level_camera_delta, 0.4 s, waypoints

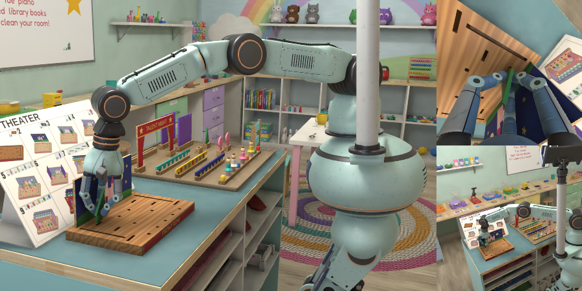R -272 413 989, -14 99 -3, -93 -12 34, 3, tips 0 -13 147, 6 5 146, -6 5 146. Base. Camera 476, 1 25 97, 100 -2 0

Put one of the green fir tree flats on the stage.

R499505501494502499497t500508496i493494495m507494495
